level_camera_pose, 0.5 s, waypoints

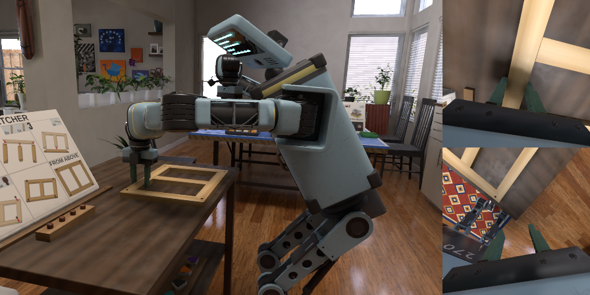R 35 150 1323, 0 100 0, -63 0 78, 50. L -272 362 1057, -1 100 0, 97 1 -23, 38. Base. Camera 1201, 1 21 98, 100 -3 0
R509537581500600500437500578050 L432591514499600500597501477038 B500500500

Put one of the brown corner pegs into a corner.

L432591514499600500597501477050
